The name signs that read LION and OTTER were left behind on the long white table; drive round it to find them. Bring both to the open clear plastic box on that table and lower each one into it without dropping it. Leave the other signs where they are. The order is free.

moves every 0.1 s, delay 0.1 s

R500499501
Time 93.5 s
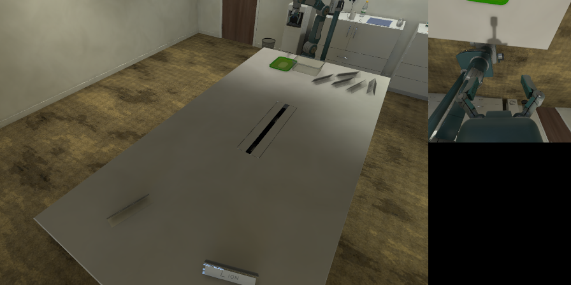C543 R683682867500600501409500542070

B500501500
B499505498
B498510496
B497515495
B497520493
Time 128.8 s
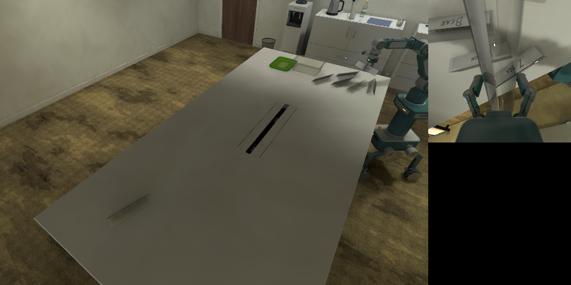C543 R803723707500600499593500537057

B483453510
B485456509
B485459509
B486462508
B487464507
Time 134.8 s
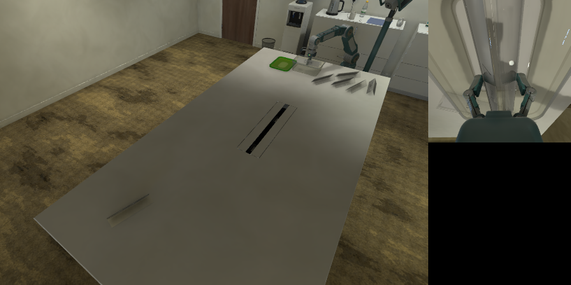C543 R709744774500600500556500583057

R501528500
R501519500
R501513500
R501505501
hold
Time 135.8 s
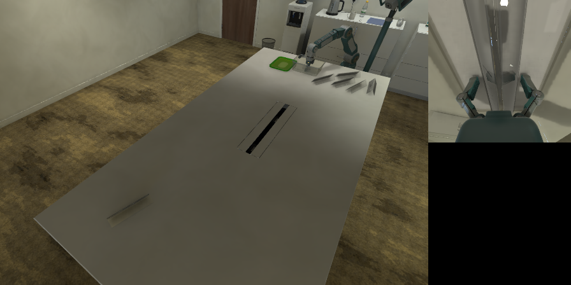C543 R709757774500600500556500583070

R500491501
R500479501
R500467501
R501457501501500500500
R501454501501502500500
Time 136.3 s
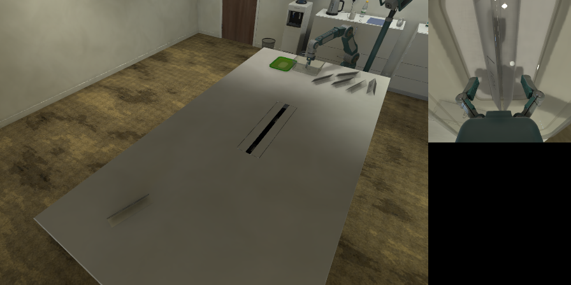C543 R709747774500600500556500583070

R501457501500504500500
R500465501500509500500
R500475501500514500500
R500481501499516499500
R500481501499518499500
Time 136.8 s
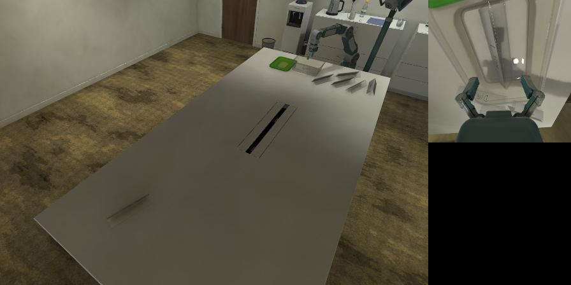C543 R709729774499600501566500575070

R499482501500518500500
R499482500500517500500
R499482500500517500500
R499482500500517500500
R499486500500513500500
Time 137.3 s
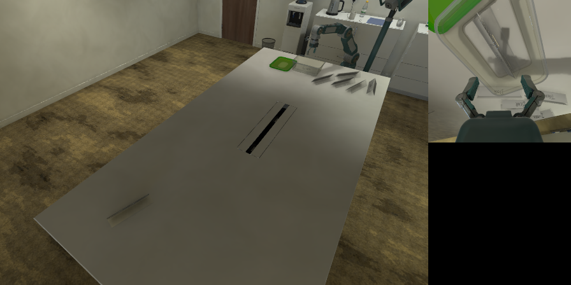C543 R708719773500600500589500546070

R500493500500506500500
R500498501
hold
hold
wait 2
R502498500
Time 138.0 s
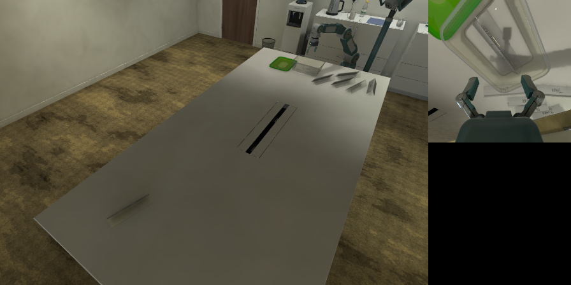C543 R708716773500600500593500538070

hold
R501498500
hold
hold
hold
B500498501
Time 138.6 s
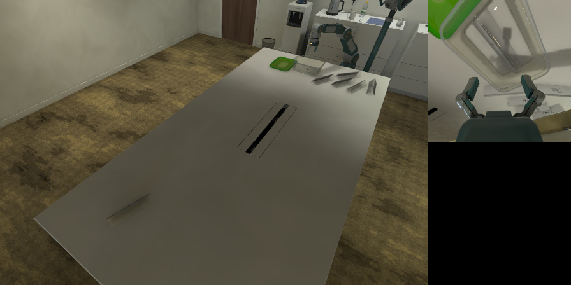C543 R708716773500600500592500538070

B500495503
B500490505
B500484506
B500480508
B500476510
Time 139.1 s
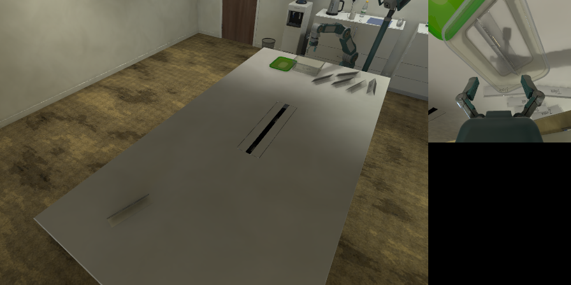C543 R707716774500600500592500539070

B499472512
B500469514
B500465516
B500461517
B500457519
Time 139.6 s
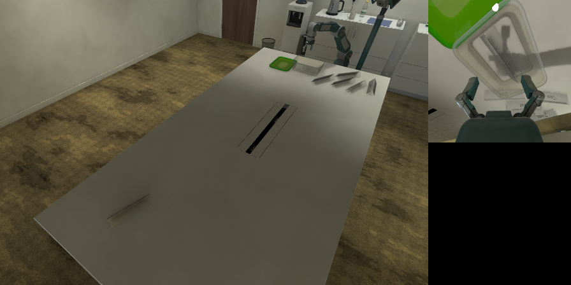C543 R701716782500600500590500544070

B500454520
B501451522
B501447523
B501444524
B500441526
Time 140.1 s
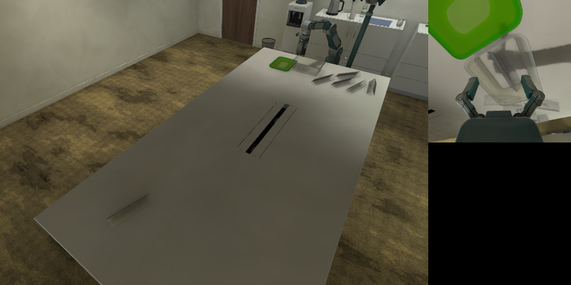C543 R691716792500600500586500552070

B500439527
B501437528
B501435528
B501432530
B501431530
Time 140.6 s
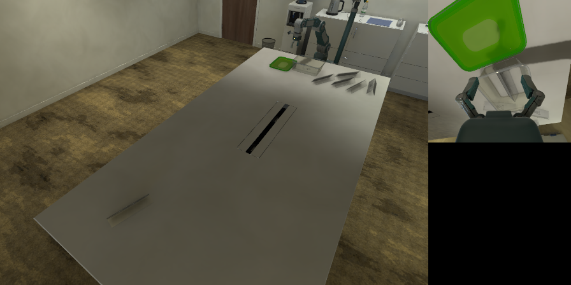C543 R679716803500600500580500559070

B501429531
B501428532
B501427532
B502426533
B502426533
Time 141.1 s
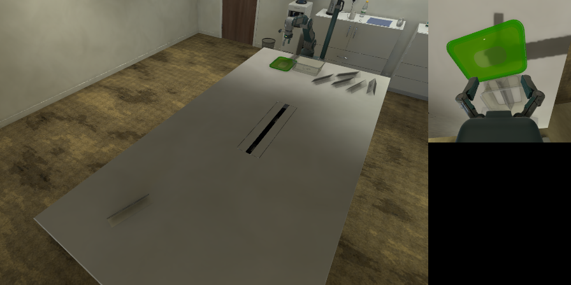C543 R660716817500600500572500570070

B501426532
B501426532
B501425533
B501426533
B501427532
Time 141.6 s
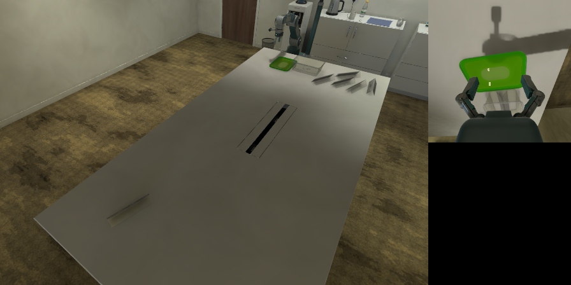C543 R641716827500600500562500578070

B501428531
B501429531
B501431531
B501433529
B501435528
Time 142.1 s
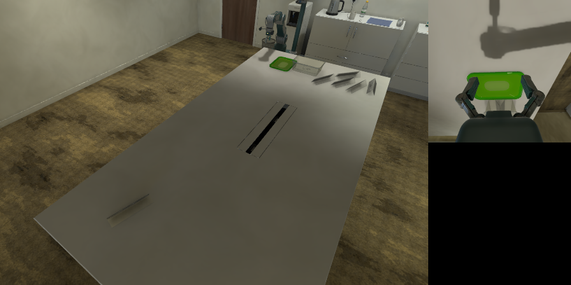C543 R622716835500600500553500585070

B501437528
B501439527
B501442525
B501445524
B500448523
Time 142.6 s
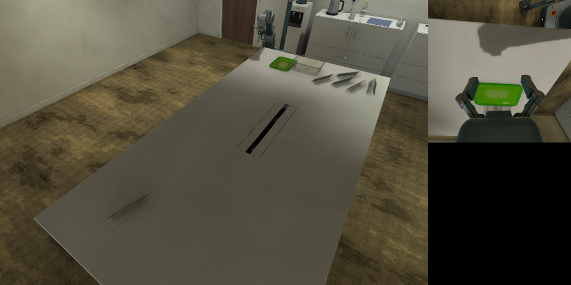C543 R606716839500600500544500590070

B500451522
B500454520
R501499501 B500458519
B500461517
B500465515
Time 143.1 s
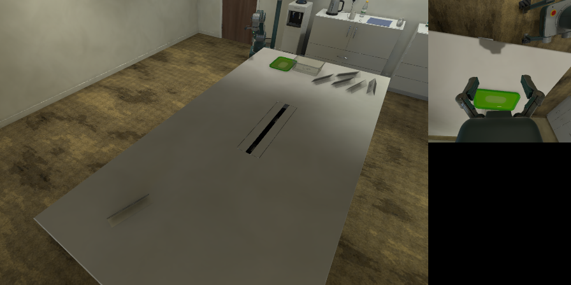C543 R592716842500600500537500593070

B500470513
B500474512
B500478510
B500482508
B500486506
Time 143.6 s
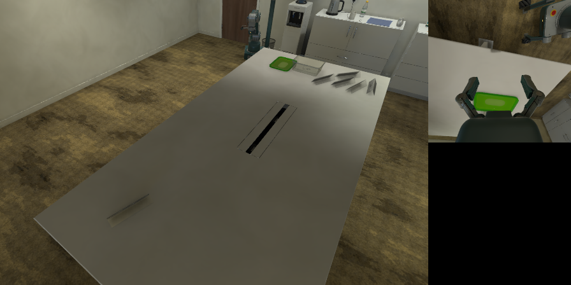C543 R583716843500600500532500595070

B500490504
B500494503
hold
B502497501
B505494503
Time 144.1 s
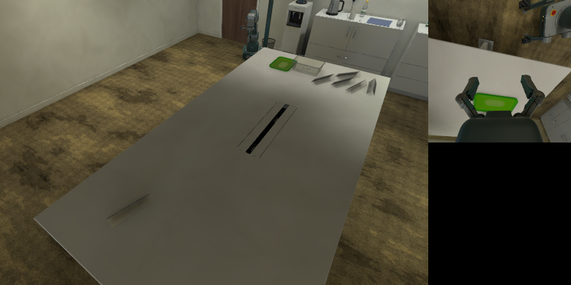C543 R581716843500600500531500595070

B509489505
B512485507
B515481509
B518477511
B521474512
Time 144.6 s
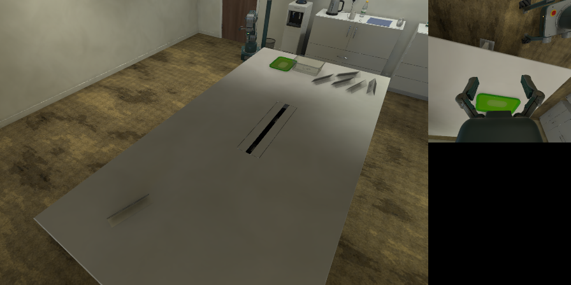C543 R577716837500600500528500596070

B524472514
B526469516
B528466517
B531463518
B534460520
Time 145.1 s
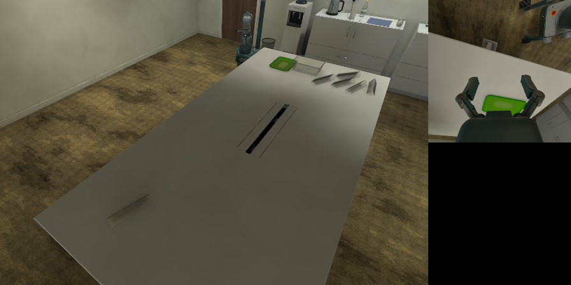C543 R568716823500600500523500597070

B536457522
B538454523
B540452523
B541450524
B542449525
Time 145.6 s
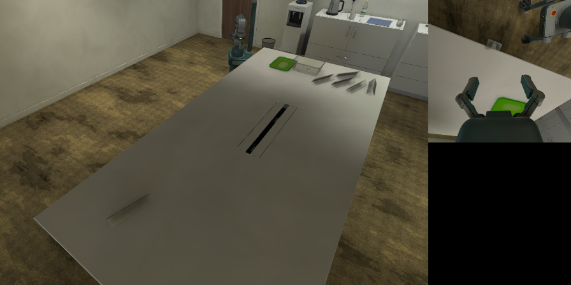C543 R557716803500600500515500599070

B544448526
B545447527
B546446527
B547445528
B547444528
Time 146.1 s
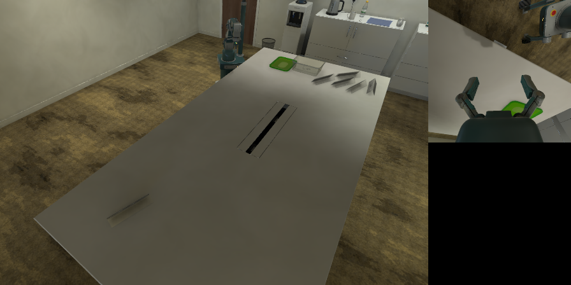C543 R544716774500600500504500600070

B547443528
B547444528
B547444528
B547445527
B546445527
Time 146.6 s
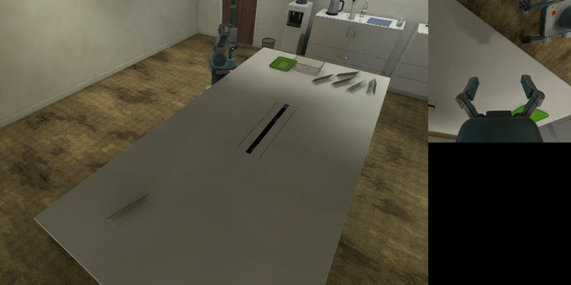C543 R535716745500600500493500600070

B546446527
B544447526
B543449525
B541451525
B540453524
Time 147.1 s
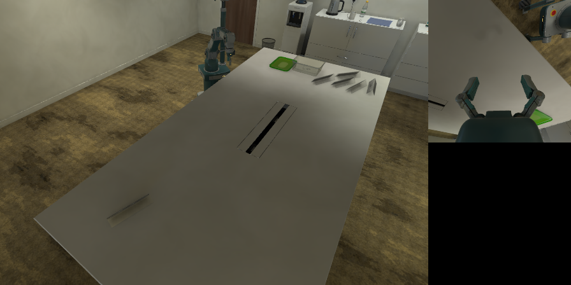C543 R529716719500600500484500599070

B538455523
B536457521
B533460519
B531462518
B528465517
